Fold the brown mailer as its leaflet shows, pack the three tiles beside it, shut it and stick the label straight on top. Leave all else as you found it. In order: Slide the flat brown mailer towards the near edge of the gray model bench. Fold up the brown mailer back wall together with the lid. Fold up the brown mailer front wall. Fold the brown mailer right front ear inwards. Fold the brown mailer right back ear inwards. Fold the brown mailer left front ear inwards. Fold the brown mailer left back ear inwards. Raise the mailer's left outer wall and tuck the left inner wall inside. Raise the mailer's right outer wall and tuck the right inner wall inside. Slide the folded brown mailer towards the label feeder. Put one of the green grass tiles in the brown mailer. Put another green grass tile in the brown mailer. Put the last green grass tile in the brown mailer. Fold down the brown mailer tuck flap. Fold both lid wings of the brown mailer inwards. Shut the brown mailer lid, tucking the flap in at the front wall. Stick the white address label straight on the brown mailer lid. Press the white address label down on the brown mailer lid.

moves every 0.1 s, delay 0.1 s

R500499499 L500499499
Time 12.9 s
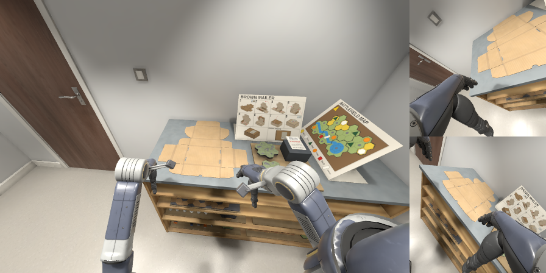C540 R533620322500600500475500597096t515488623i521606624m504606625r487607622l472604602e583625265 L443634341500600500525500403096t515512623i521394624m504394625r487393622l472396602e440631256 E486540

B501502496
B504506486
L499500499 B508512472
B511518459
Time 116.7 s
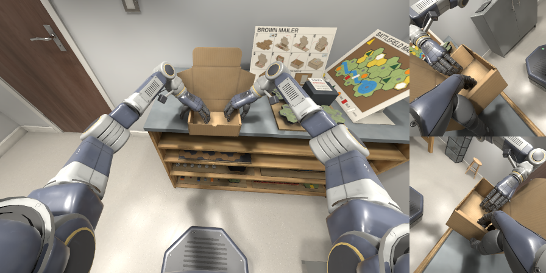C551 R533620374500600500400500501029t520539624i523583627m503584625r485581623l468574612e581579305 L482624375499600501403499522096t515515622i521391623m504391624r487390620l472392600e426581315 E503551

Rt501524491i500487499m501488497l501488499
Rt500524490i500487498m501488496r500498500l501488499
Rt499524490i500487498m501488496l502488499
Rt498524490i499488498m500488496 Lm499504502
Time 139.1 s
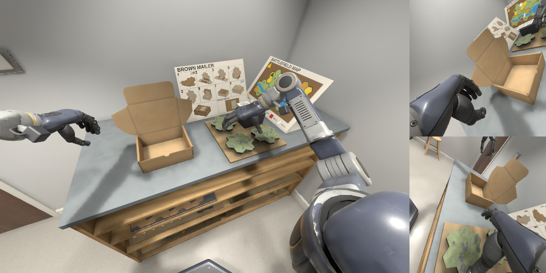C543 R535602370496600501400496509096t515470613i521623613m504624615r487624610l471620590e591587308 L404580337506597525478526406028t515475624i521431625m504432625r488431621l473429609e374586242 E481543

hold
hold
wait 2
R500512499
R501524498
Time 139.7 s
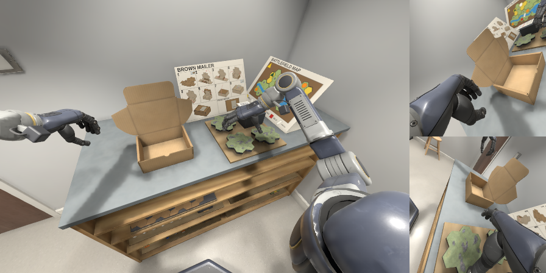C543 R535602370496600500400496509096t515470613i521623613m504623614r487624610l471620589e591586309 L404580337506597525478526406028t515475624i521431625m504432625r488431621l473429609e374586242 E481543

R501527498
R501525499
R501522499e500509494
R500517499
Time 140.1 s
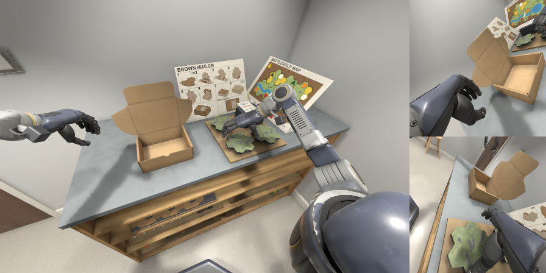C543 R535613370496600500400496509096t515470613i521623613m504623614r487624610l471620589e590593306 L404580337506597525478526406028t515475624i521431625m504432625r488431621l473429609e374586242 E481543

R500514498
R500512499
R500507499
hold
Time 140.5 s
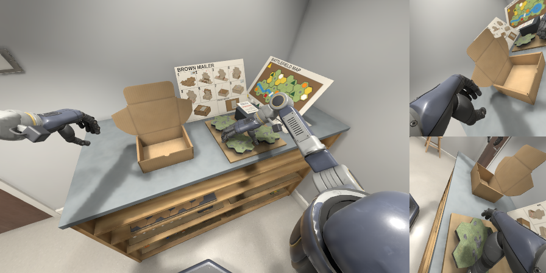C543 R535620370496600500400496509096t515470613i521623613m504623614r487624610l471620589e590596304 L404580337506597525478526406028t515475624i521431625m504432625r488431621l473429609e374586242 E481543

hold
hold
Rt500507504i500491506m500492506r500493506l501492507
Rt500512507i500487508m500489508r500489508l501489510
Ri500487508m500489508r500488508l501489509
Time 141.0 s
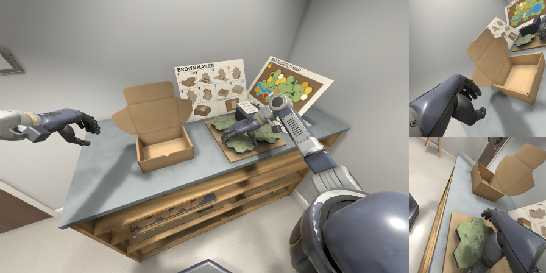C543 R535621370496600500400496509096t515473615i521619616m504620617r487621613l472616593e590596304 L404580337506597525478526406028t515475624i521431625m504432625r488431621l473429609e374586242 E481543

Rt500507504i500489507m500488507r500487507l500490508
Rt500497499i500502499m500488504r500488504l500491506
Rt500492494m500487502r500489502l500490506
Rt501496497i500497501m499500500r500495501l500497502
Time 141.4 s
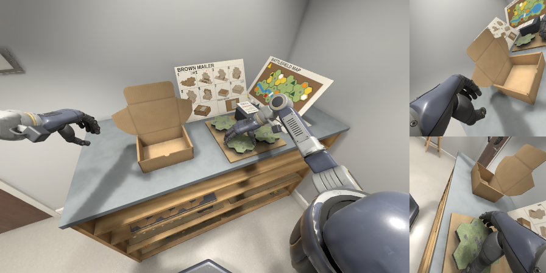C543 R535621370496600500400496509096t515477618i521613620m504604625r487604621l472603603e590596304 L404580337506597525478526406028t515475624i521431625m504432625r488431621l473429609e374586242 E481543

Rt500510503i499485506m500498500r500495500l500497502
Rt500523508i499480508m500497501r500497500
Rt500502502i500499501m500495500r500496500l500497501
Rt500495497i500501499m500495500r500501500
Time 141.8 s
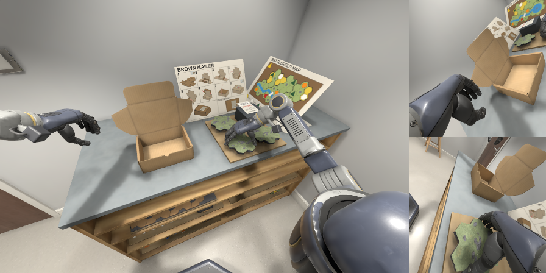C543 R535621370496600500400496509096t515480618i521610622m504601626r488600621l472598606e590596304 L404580337506597525478526406028t515475624i521431625m504432625r488431621l473429609e374586242 E481543

Rt500499499i500493503m500499500r500498500l500501500
Rt500512503i500490503m500499500
R501500499t500523507i500488503m500496500r500496501
Rt501522508r500500501
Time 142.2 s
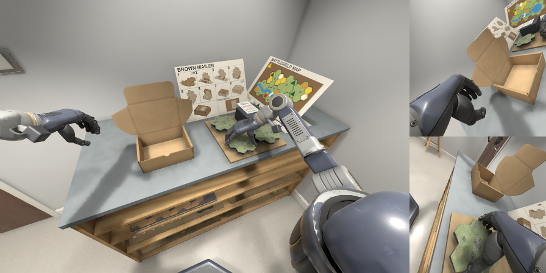C543 R535621370496600500400496509096t515476616i521607624m504598626r488598621l472599605e590596304 L404580337506597525478526406028t515475624i521431625m504432625r488431621l473429609e374586242 E481543

Rt501519508i499490503r500501500
Rt501516506r500497500
Rt501515506i499489503r500498500
Rr500499500
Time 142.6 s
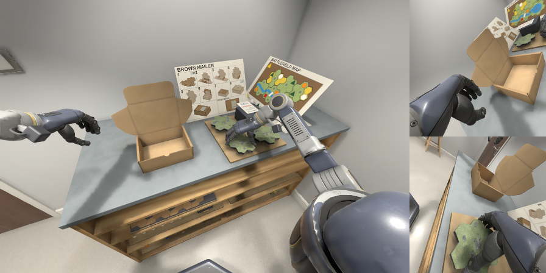C543 R536621370497600500400497509096t515481617i521606624m504597625r488597622l472599605e590596304 L404580337506597525478526406028t515475624i521431625m504432625r488431621l473429609e374586242 E481543

Rr500502500
R500496499
R500487499
R497477499i500492502m500497500r500498500
R492471499i500494502
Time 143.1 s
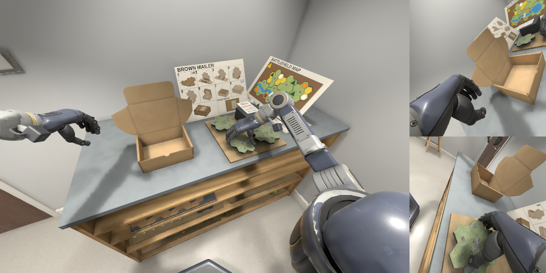C543 R536618370497600500400497508093t515489621i521600625m504595625r488598622l472599605e590595304 L404580337506597525478526406028t515475624i521431625m504432625r488431621l473429609e374586242 E481543

R484469500500498500500t500503501i500497501
R474471500500497500500t500475490i500502499m500502500l500499500e492480519
R481483500500498500500t500480493i500502498l500498501
R493494499t500493498i500502498l500499501
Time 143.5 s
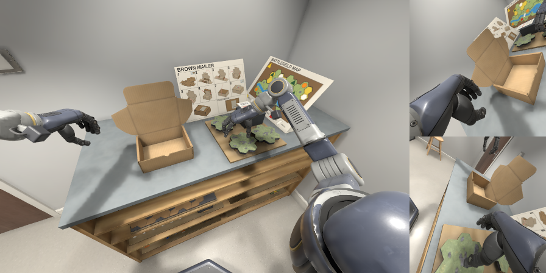C543 R528606370496600500400496506086t515493624i521594627m504594625r488596622l472598605e588588310 L404580337506597525478526406028t515475624i521431625m504432625r488431621l473429609e374586242 E481543

Ri500500499
R501500499t500508505
Rt500508503
R500499499t500512503
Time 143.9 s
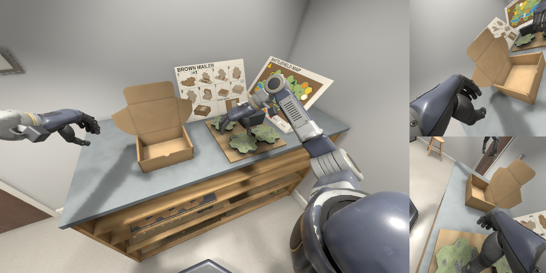C543 R527604370496600500400496505096t515485621i521596625m504595625r488596622l472596607e588587311 L404580337506597525478526406028t515475624i521431625m504432625r488431621l473429609e374586242 E481543

Rt500508502i500499500
Rt500511503i500494501m500497500
R506502499500501499500t500506502i500496501m500499500r500502499l500503499
R517507499500504499500t499494499i500508498m500510498r500511497l500509495
